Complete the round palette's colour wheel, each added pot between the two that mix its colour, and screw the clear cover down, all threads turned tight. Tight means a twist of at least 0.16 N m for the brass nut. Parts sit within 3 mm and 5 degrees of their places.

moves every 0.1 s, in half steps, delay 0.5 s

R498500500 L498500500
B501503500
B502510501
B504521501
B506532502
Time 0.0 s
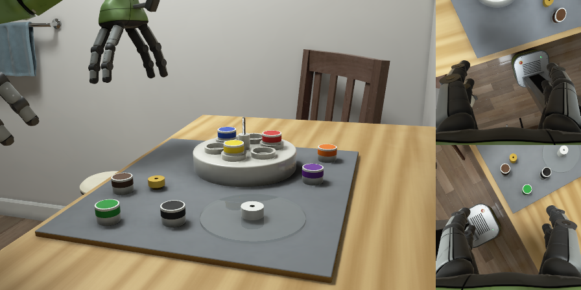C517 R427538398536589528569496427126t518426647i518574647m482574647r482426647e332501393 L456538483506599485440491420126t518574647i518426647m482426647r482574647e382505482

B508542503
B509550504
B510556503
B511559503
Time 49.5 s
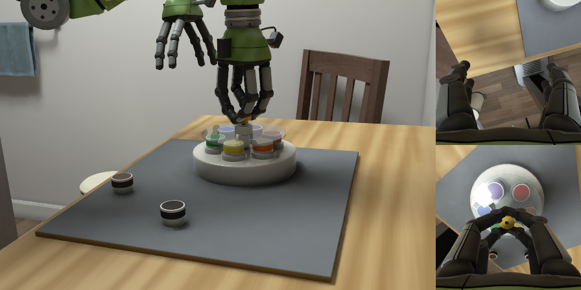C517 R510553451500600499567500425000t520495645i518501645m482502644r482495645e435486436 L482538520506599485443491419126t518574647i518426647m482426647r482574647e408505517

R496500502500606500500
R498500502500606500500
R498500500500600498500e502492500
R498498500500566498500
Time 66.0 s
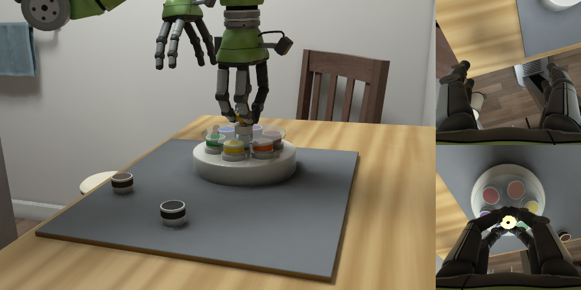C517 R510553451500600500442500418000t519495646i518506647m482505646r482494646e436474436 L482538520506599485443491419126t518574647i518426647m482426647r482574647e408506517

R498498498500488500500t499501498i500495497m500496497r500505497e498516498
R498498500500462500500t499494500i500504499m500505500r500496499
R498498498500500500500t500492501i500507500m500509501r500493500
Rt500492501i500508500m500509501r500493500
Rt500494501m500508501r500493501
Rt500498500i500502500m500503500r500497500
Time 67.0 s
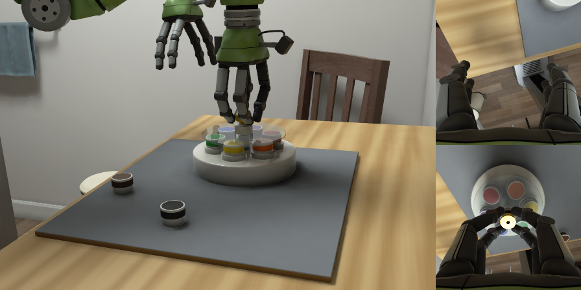C517 R510553451500600499445499417012t519486647i518514646m482513647r482487646e436476436 L482538520506599485443491419126t518574647i518426647m482426647r482574647e408506517

R498498498502416500500 L510504499
R498498498500398498500 L516508500
R498500498500388498500 L522510500
R498498498500384500500 L526512499
R498498498500384500500 L528512499
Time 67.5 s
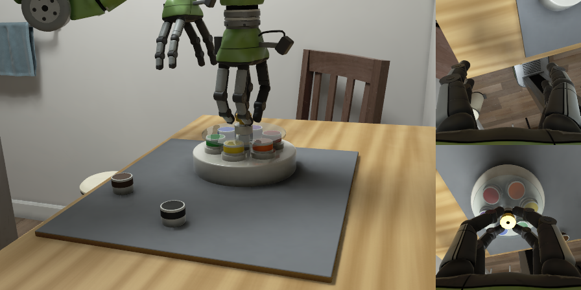C517 R510553451500600499449499414012t519486647i518514646m482515647r482485647e436476436 L482538520506599485443491419126t518574647i518426647m482426647r482574647e408506517

R498498500500384500500 L528512499
R496500500500384500500 L526510499
R496500498500384500500 L524510499
R496498498500384500500 L518508500
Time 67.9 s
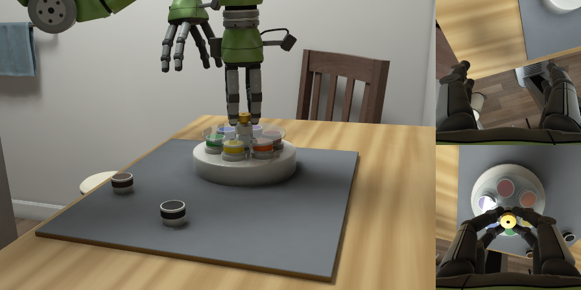C517 R510553451501600500524500403012t519486647i518514646m482514646r482486647e435479436 L487540520506599485443491419126t518574647i518426647m482426647r482574647e413508518

R498498498500384500500 L512504499
R498498498500384500500 L506502499
R498498498500384500500
R498498498500384500500
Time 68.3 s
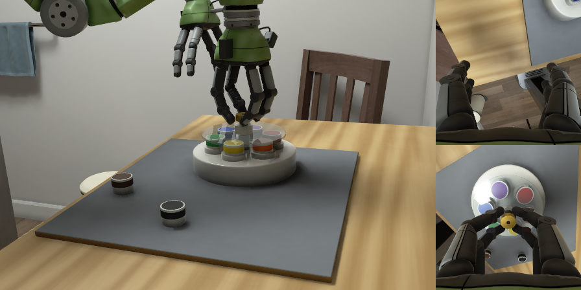C517 R510553452500600500582500443012t519486647i518514646m482514646r482486647e434482436 L492543520506599485443491419126t518574647i518426647m482426647r482574647e418510518

R498498498500384500500
R498498498500384500500 L496498498
R498498498500386500500
R496500498500386500500
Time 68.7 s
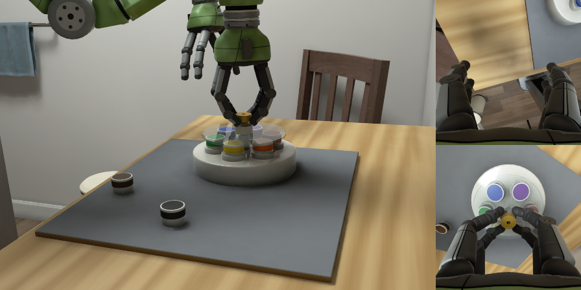C517 R510553451500600500597500522012t519486647i518514646m482514646r482486647e434484436 L496544520506599485443491419126t518574647i518426647m482426647r482574647e421511519

R498498500500384500500
R498498500500384500500
R498498500500384498500
R496500498500384498500
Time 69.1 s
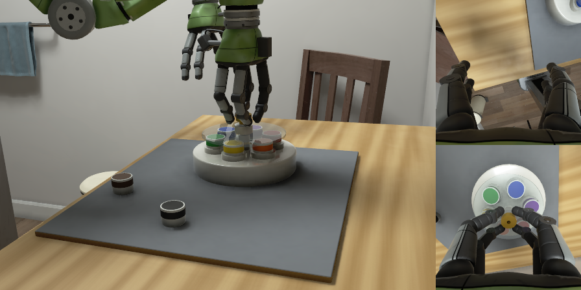C517 R510553451500600500550500587012t519486647i518514646m482514646r482486647e434487435 L496544520506599485443491419126t518574647i518426647m482426647r482574647e421511519

R496500498500384500500
R498496498500384500500
R498498498500384500500
R498500498500384500500
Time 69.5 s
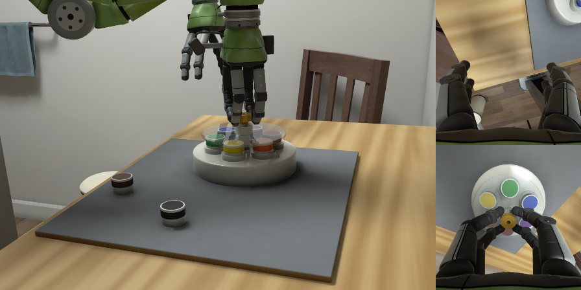C517 R510553451500600500461500592012t519486647i518514646m482514646r482486647e434490436 L495544520506599485443491419126t518574647i518426647m482426647r482574647e421511519

R498498498500384500500
R498498498500384498500
R496498498500384498500
R496498500500414500500
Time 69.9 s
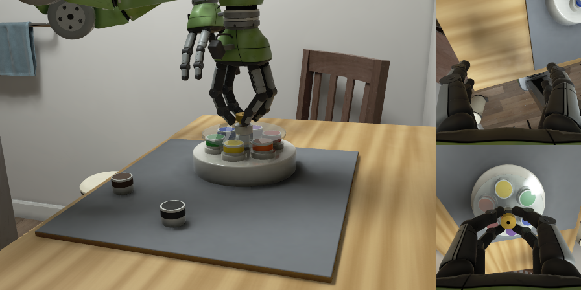C517 R510553451500600500410500543012t519486647i518514646m482514646r482486647e434492436 L495544520506599485443491419126t518574647i518426647m482426647r482574647e421511519

R498498500500458500500
hold
hold
hold
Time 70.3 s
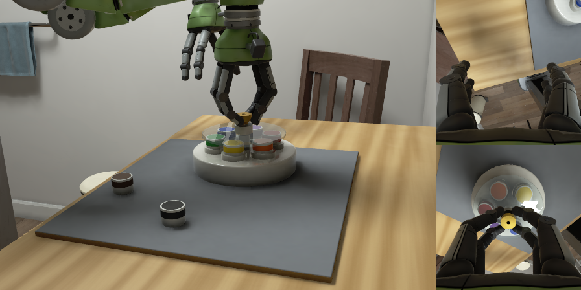C517 R510553451500600500407500463012t519486647i518514646m482514646r482486647e434494435 L496544520506599485443491419126t518574647i518426647m482426647r482574647e421511519

R496498498500500500500
hold
L496496498
hold
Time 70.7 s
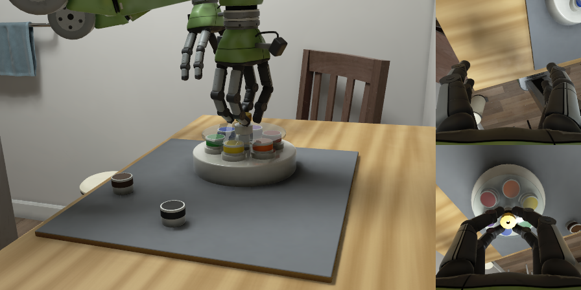C517 R510553451500600500429500430012t519486647i518514646m482514646r482486647e434495436 L496544520506599485443491419126t518574647i518426647m482426647r482574647e421511519

L496498498
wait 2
R498498498500502500500t500504500i500497500m500497500r500503500
R498498498500504500500t500505500i500496500m500495500r500505500
R498498498500506500500t500505500i500496500r500505500
R498498498500506500500t500505500i500496500m500495500r500505500
R498500498500510500500t500500499i500496500m500495500r500505500
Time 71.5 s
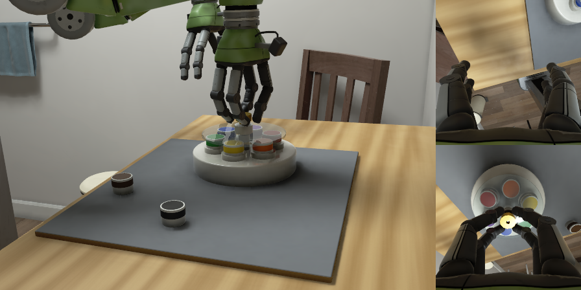C517 R510553451500600500429500430012t519486647i518514646m482514646r482486647e434495436 L495544520506599485443491419126t518574647i518426647m482426647r482574647e420511519

R496500498500518500500i500495501m500500499r500506500
R496498498500544500500i500495500m500500499
R498498498500570498500t500507498i500494497m500491496r500508496
R498500498500592498500t500512496i500489493m500484494r500514492 L498498498
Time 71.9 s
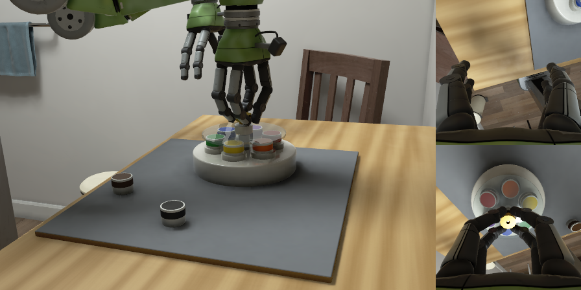C517 R510553451500600500427500432003t519491647i518510646m482510647r482489647e434495436 L495544520506599485443491419126t518574647i518426647m482426647r482574647e420511519

R498500498500602500500t500512495i500487492m500483493r500515491
R498498498502608500500t499511495i500485492m500484492r500517491
R498496498500610500500t499512494i500483490m500484491r500516491
R498496498500610500500i500483491m500485492r500515492
